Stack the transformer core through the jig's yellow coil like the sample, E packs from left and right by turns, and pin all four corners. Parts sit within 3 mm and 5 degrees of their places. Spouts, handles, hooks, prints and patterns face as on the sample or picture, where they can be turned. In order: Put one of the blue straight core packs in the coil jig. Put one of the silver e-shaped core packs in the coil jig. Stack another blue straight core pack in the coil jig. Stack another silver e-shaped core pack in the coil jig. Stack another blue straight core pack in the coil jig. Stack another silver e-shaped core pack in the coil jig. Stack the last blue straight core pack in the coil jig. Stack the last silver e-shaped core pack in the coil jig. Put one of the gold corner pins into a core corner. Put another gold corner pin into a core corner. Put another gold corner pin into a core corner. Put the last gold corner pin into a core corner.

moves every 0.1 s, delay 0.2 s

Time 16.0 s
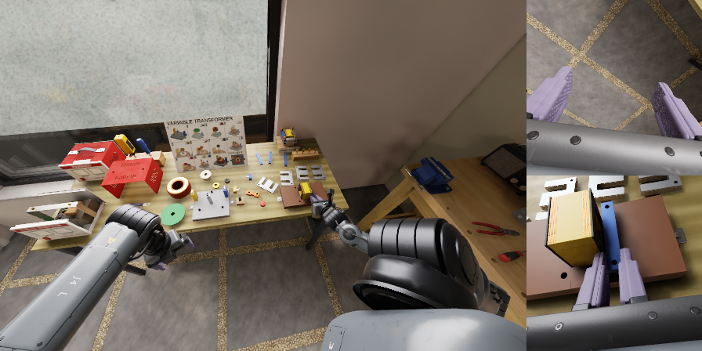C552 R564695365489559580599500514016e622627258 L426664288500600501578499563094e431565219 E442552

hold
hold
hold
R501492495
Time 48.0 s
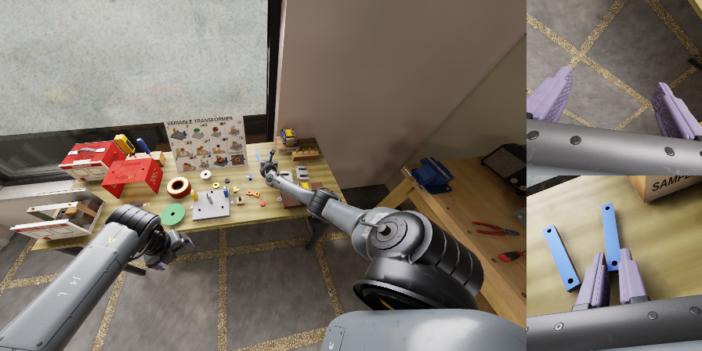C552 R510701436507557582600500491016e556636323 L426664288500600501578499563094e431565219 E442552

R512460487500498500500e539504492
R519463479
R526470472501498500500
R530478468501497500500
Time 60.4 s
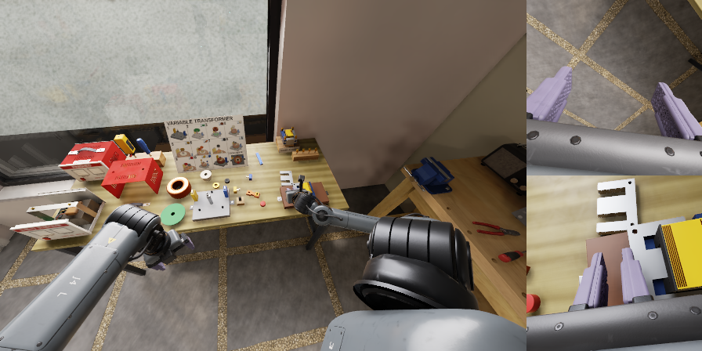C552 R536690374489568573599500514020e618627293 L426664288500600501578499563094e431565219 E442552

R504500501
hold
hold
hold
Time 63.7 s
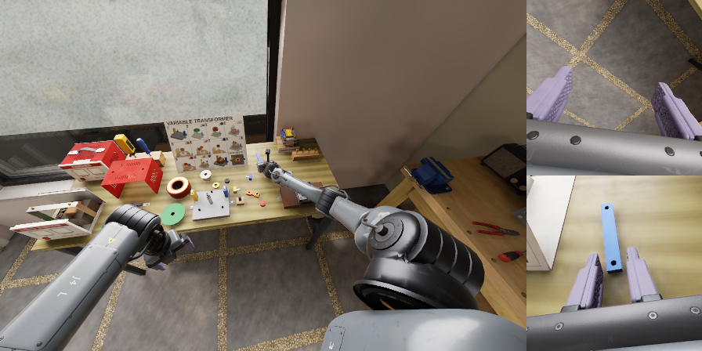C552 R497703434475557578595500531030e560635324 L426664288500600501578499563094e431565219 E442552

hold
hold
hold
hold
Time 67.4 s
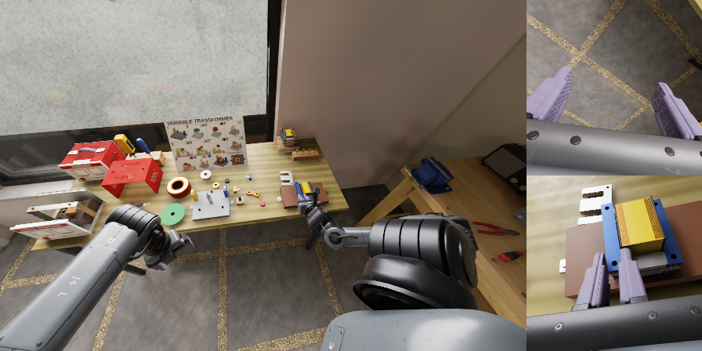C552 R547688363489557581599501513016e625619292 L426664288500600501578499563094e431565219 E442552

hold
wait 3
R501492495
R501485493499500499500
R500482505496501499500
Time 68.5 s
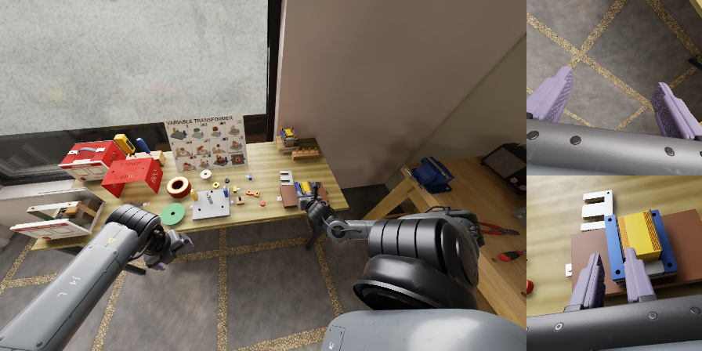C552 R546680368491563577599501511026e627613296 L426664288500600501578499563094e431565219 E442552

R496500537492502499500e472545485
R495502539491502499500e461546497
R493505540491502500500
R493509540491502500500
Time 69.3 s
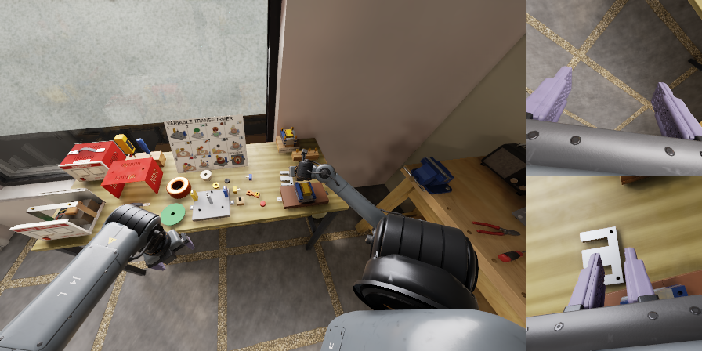C552 R541684402497580560600501504026e598638304 L426664288500600501578499563094e431565219 E442552

R500526507e494499507
R499518501e499499503
R500509500e501499501
hold
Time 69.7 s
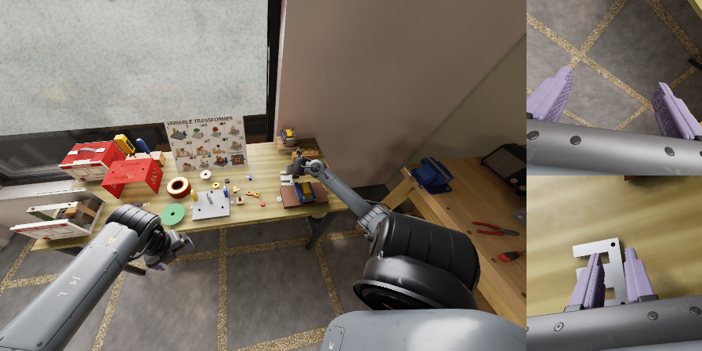C552 R540696408498583556600501502026e594637308 L426664288500600501578499563094e431565219 E442552

hold
hold
R500505507
R500511514
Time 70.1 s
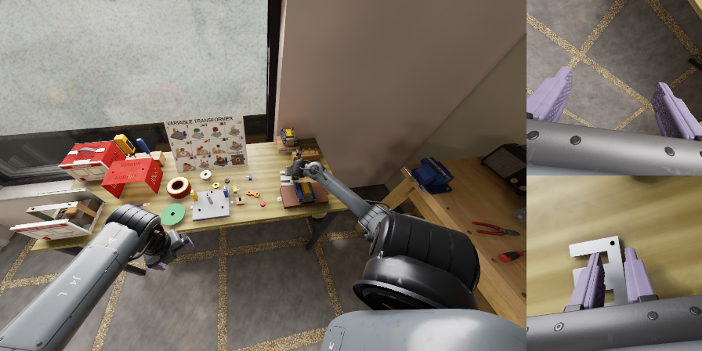C552 R540697408498583556600501503026e595637308 L426664288500600501578499563094e431565219 E442552

R499513512
R499512505
R500508500
hold
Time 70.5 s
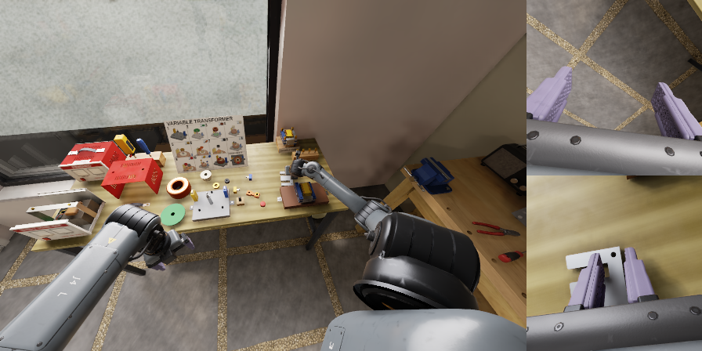C552 R540702413498583556600501502026e592636312 L426664288500600501578499563094e431565219 E442552

hold
R500500500500500499474
hold
hold
hold
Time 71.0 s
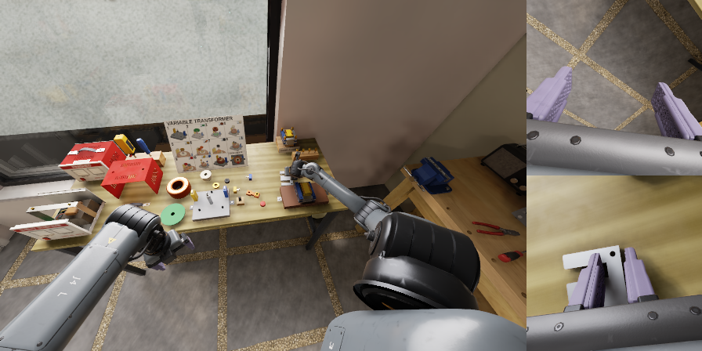C552 R540703413499583556600500503026e592636312 L426664288500600501578499563094e431565219 E442552

hold
hold
hold
hold
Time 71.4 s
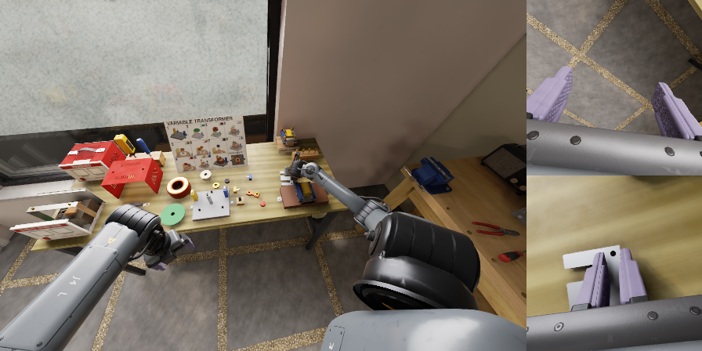C552 R540703413499583556600500503016e592636312 L426664288500600501578499563094e431565219 E442552

R500489500
R501476500
R504462499500500501500e503502494
R509455496500499501500e503505490
R517458489e505507486
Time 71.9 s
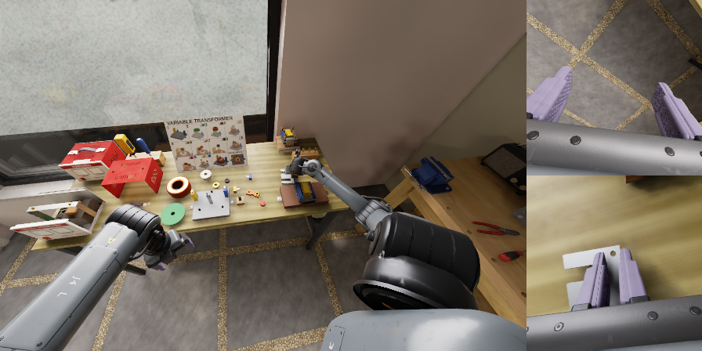C552 R540696412499583556600500503016e593636312 L426664288500600501578499563094e431565219 E442552

R525464484500498500500e506508481
R533474480500497500500e510507477
R538483477500497500500e514505474
R540492475500497500500e517502471
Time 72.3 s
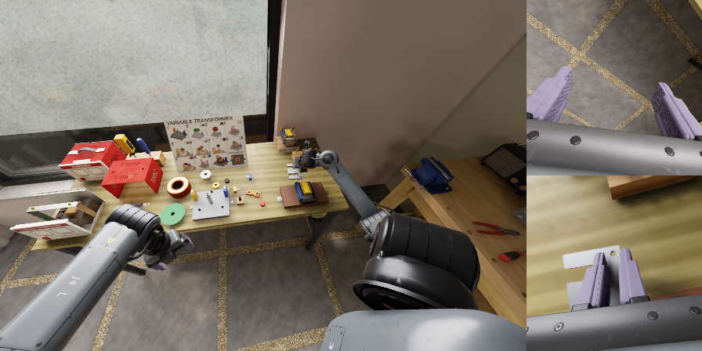C552 R551678405496582556600500506016e597639302 L426664288500600501578499563094e431565219 E442552

R540498475500498501500e520499468
R538503475500497501500e520498467
R534507475500497500500e518497467
R525514478500498500500e513498469
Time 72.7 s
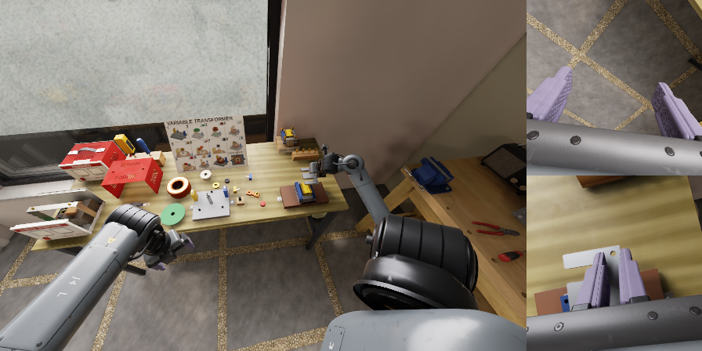C552 R568677394493582556599500511016e606639288 L426664288500600501578499563094e431565219 E442552

R514520482500498500500e507499473
R504519489
R499514496
R498507500
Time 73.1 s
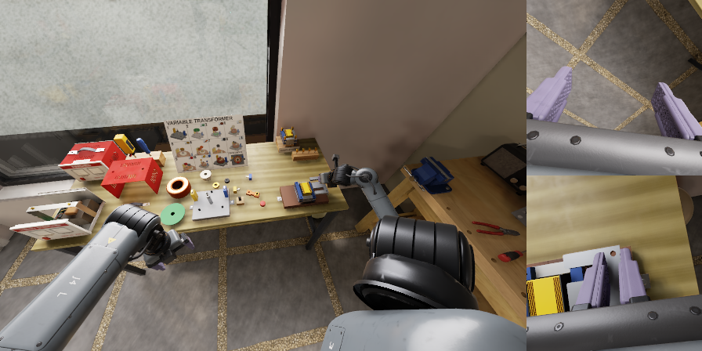C552 R576685386492582556599500514016e610639276 L426664288500600501578499563094e431565219 E442552

hold
R500499500
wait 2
R497500500
R493501499
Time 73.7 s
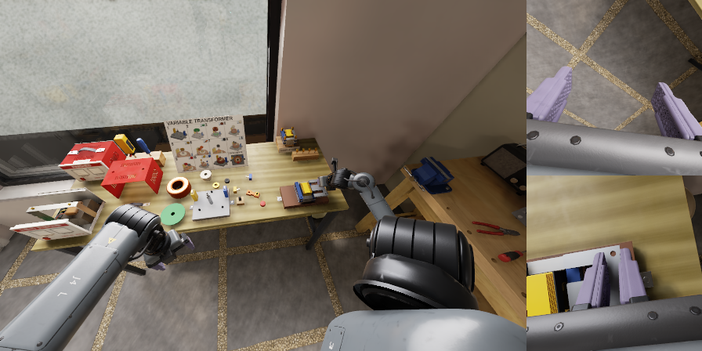C552 R575687386492582556599500514016e610639275 L426664288500600501578499563094e431565219 E442552

R489501498
R487500498
R486499498
R487499498
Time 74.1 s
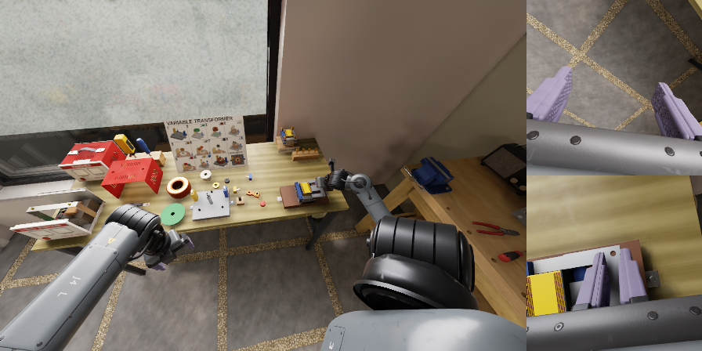C552 R571688385492582556599500514016e609640275 L426664288500600501578499563094e431565219 E442552

R489500498
R491501499499500500510
R494501500499500500504
R498500500
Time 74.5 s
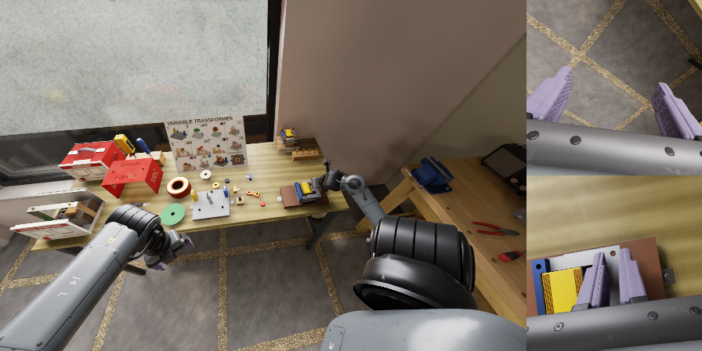C552 R566688385492583556599500514016e607641276 L426664288500600501578499563094e431565219 E442552

hold
hold
hold
hold
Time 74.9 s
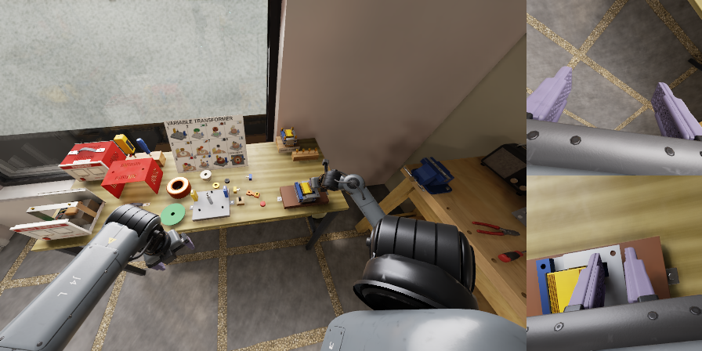C552 R565688385492583556599500514020e607641277 L426664288500600501578499563094e431565219 E442552

hold
R500493500e497502499
R501486499e496503501
R504485497
R510489495
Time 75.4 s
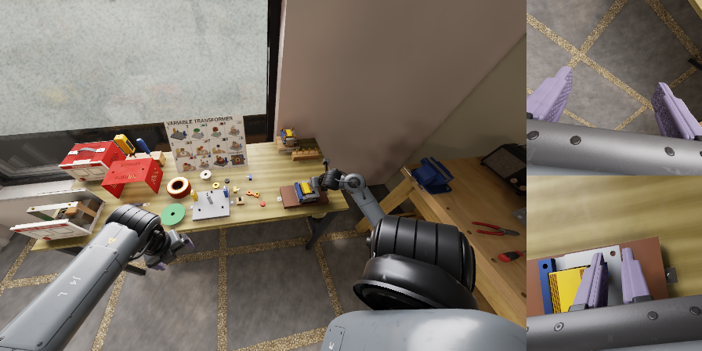C552 R566685385492583556599500514020e606642277 L426664288500600501578499563094e431565219 E442552

R518495491
R523501488
R518509490
R510515495e501500486
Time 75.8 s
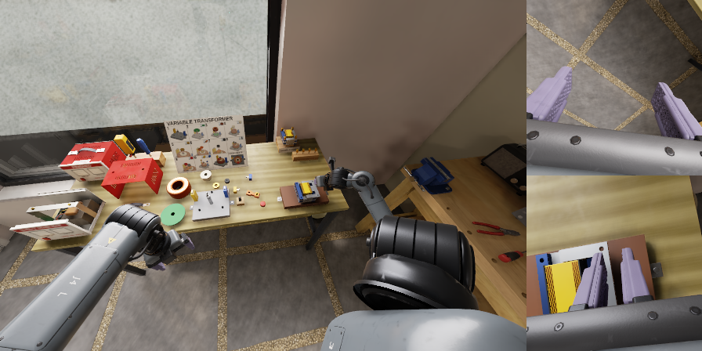C552 R573682381492583556599500514020e609640273 L426664288500600501578499563094e431565219 E442552

R502514498e497502491
R496510499e497502495
R492505500e497503498
R489501499
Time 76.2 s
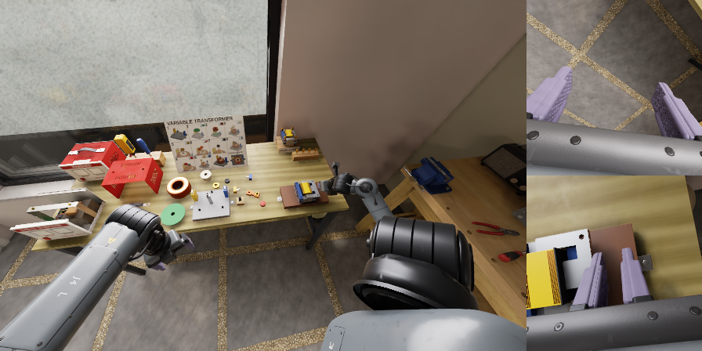C552 R574688379492583556599500514020e609640269 L426664288500600501578499563094e431565219 E442552

R489500498
R491500499
R494500499
R496500500
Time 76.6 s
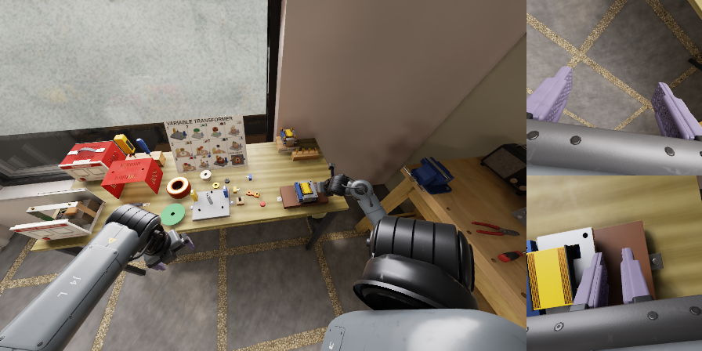C552 R570688379493583556599500514020e607641269 L427664288500600501578499563094e431565219 E442552

R498500500
hold
hold
R500495508501500501507
R500489518502500501500
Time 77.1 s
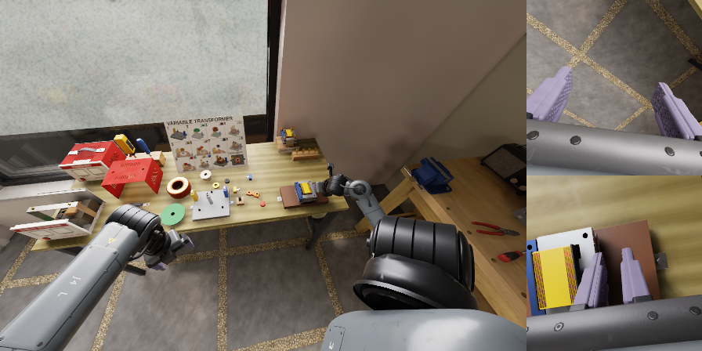C552 R570688379492583556599500514020e607641269 L426664288500600501578499563094e431565219 E442552

R495488533503500500500
R489489545504500500500e491502537
R485489549505500501500e488501539
R484490549505500501500e489497540
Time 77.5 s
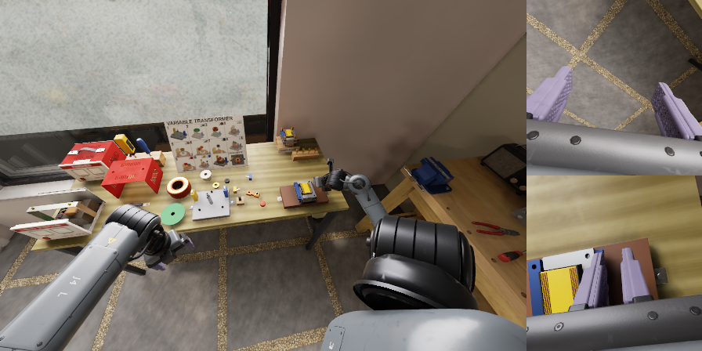C552 R568684390492581558599500514027e605642281 L427664288500600501578499563094e431565219 E442552

R485490549505500500500e489494540
R485490548505500500500
R485492546504500501500
R486494545504500501500
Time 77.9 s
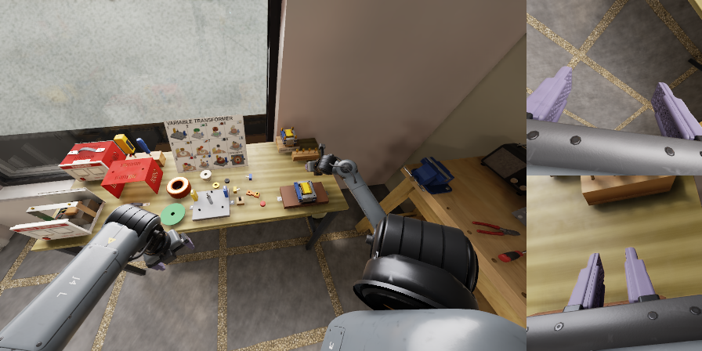C552 R561680412491576564599500514027e600639298 L426664288500600501578499563094e431565219 E442552

R487497543505500500500
R488501538504500500500e484491527
R492507524
R496511510502500500500
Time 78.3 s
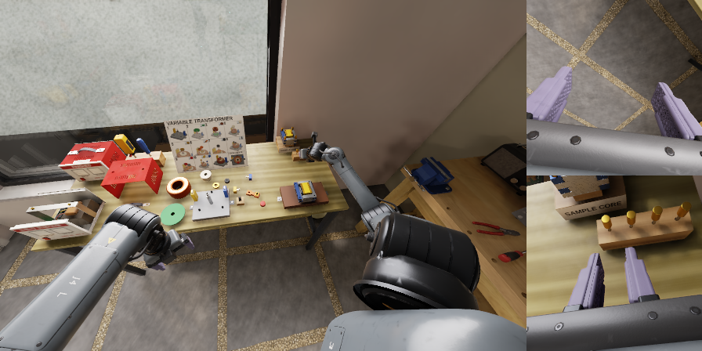C552 R555678431490572569599500514027e594634313 L426664288500600501578499563094e431565219 E442552

R500509502501500500500
hold
hold
hold
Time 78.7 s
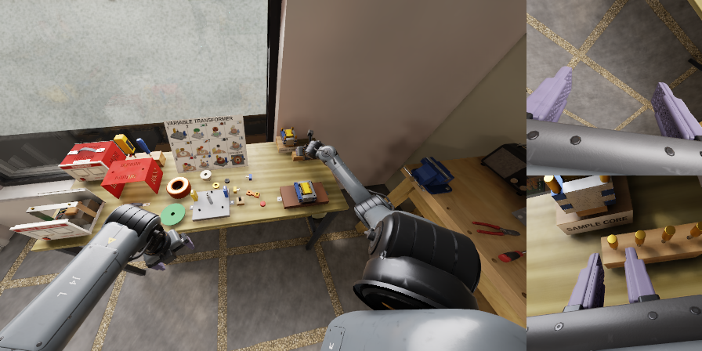C552 R553681436490571570599500514027e592634315 L426664288500600501578499563094e431565219 E442552

R499504508
R497507517
R496506523
R497507522
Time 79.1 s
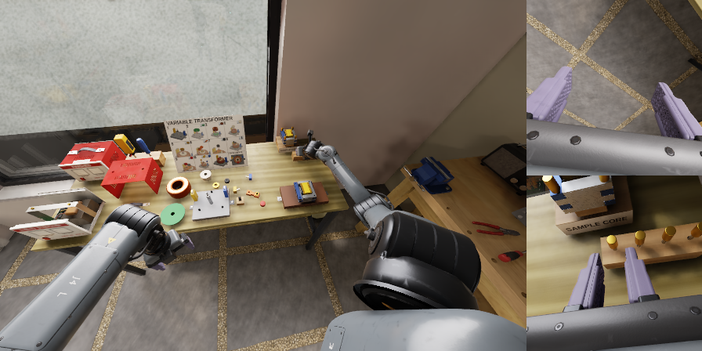C552 R553682439490571570599500514027e589632319 L427664288500600501578499563094e431565219 E442552

R498509516
R499509510
R499506504
R500502501
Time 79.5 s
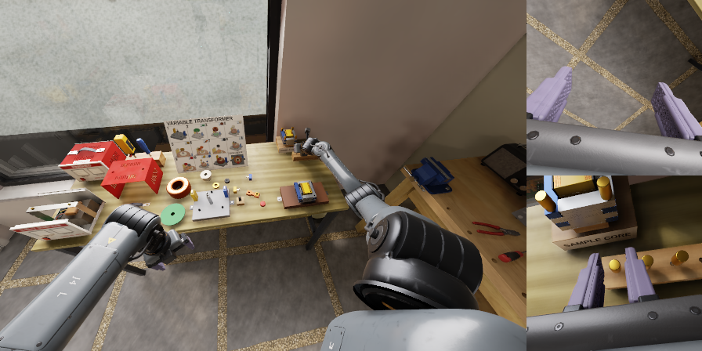C552 R552686447490571570599500514027e583629325 L426664288500600501578499563094e431565219 E442552

R500500500
R500499500500500500473
hold
R500500500
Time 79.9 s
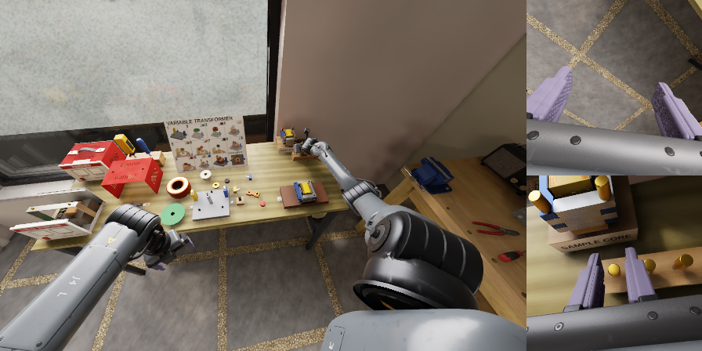C552 R552686448490571570599500514027e583629326 L426664288500600501578499563094e431565219 E442552

hold
hold
hold
hold
hold
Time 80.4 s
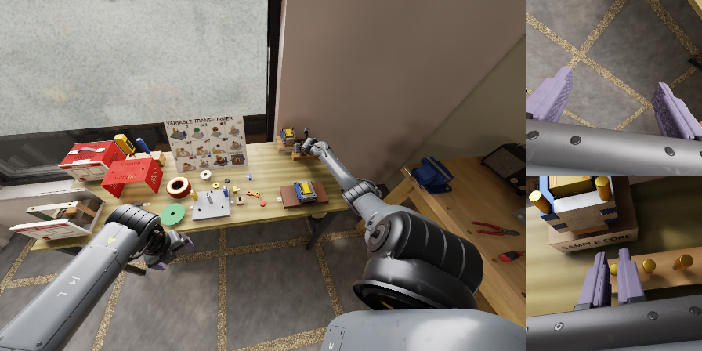C552 R552686448490571570599500514012e583629326 L426664288500600501578499563094e431565219 E442552

hold
hold
R500490500
R500478500e505499498
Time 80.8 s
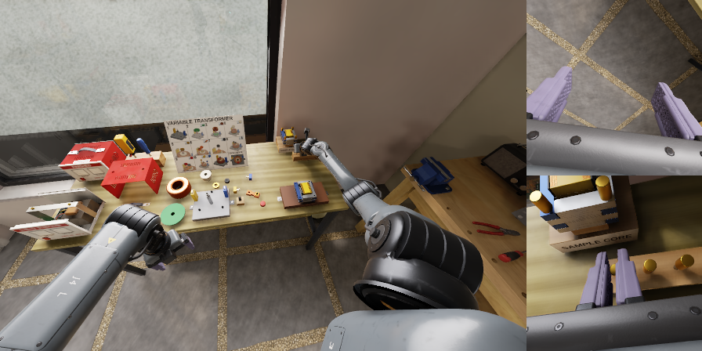C552 R552686448490571570599500514011e583629326 L426664288500600501578499563094e431565219 E442552

R501469500e506499498
R500467496e508499497
R497475479e514508485
R494487461e518517471
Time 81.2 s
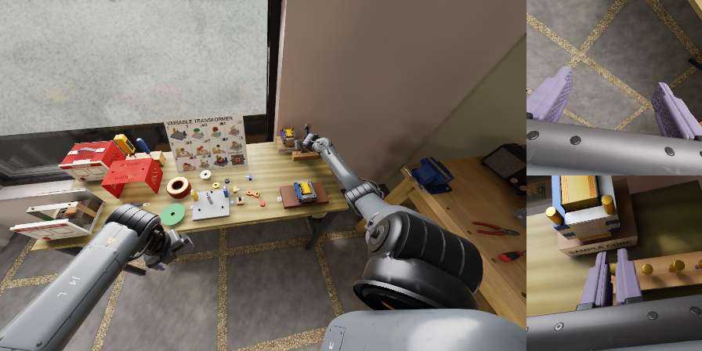C552 R552676447490571570599500514011e586628325 L426664288500600501578499563094e431565219 E442552

R494495452e518520464
R494495452e516518464
R494493453e513516464
R493493452e511514464
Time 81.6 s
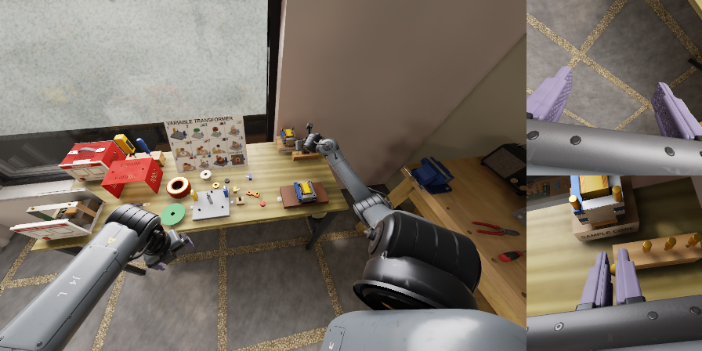C552 R549670430490571570599500514011e594636310 L426664288500600501578499563094e431565219 E442552

R493495452e509513465
R493496453e508511466
R493496455e508508467
R493498456e509505468
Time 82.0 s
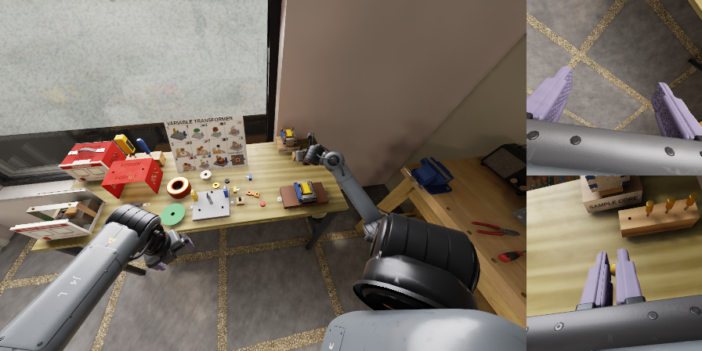C552 R547667409490571570599500514011e598642295 L426664288500600501578499563094e431565219 E442552

R494502459e512502469
R495505464e515498474
R497509478e516494484
R498512491
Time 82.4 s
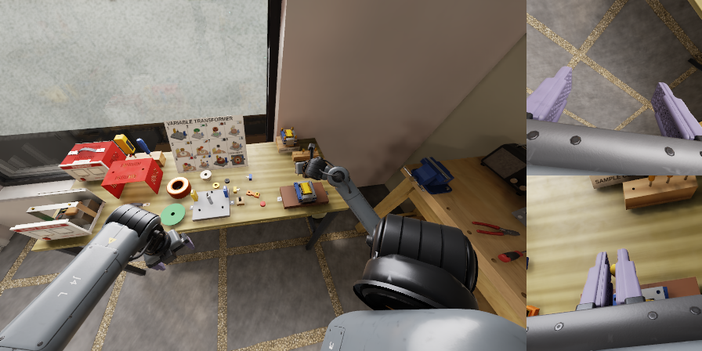C552 R544666390490571570599500514011e604642282 L426664288500600501578499563094e431565219 E442552

R499508498
hold
hold
hold
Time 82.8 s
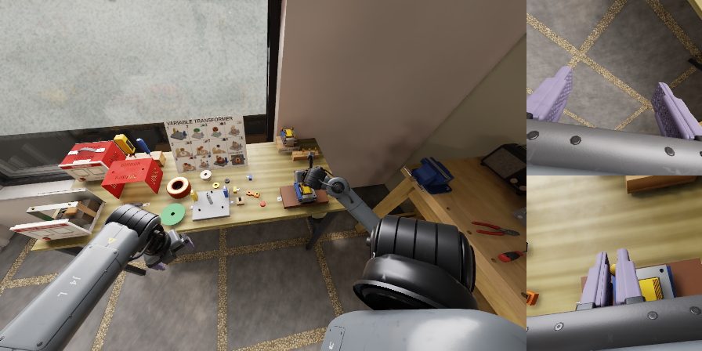C552 R544670386490571570599500514011e607640280 L426664288500600501578499563094e431565219 E442552

hold
R500502500
R500505500
R500505500
R500505500
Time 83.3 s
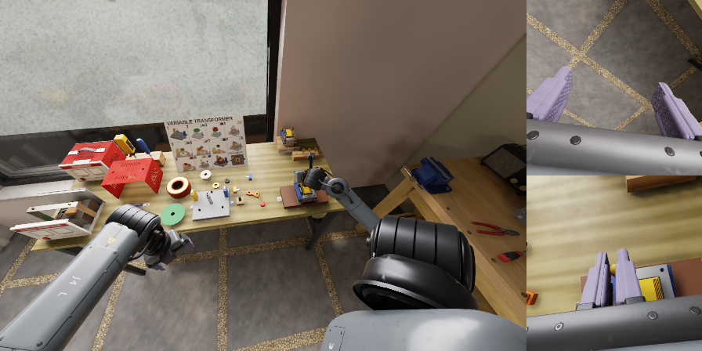C552 R544671386490571570599500514011e608640281 L426664288500600501578499563094e431565219 E442552

R500507500
R500510499
R500500499500500500500
R500500497
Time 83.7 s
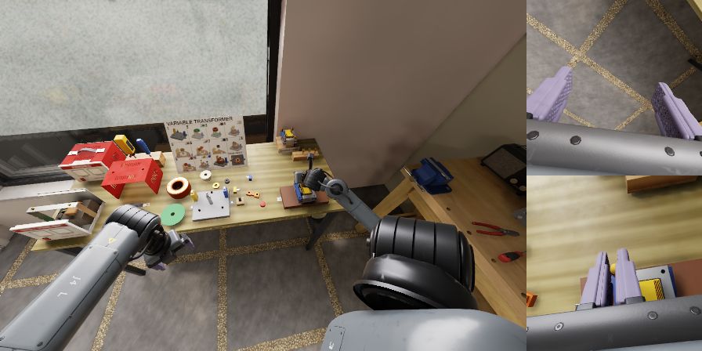C552 R543671387490570571599500514010e609639281 L427664288500600501578499563094e431565219 E442552

hold
hold
hold
hold
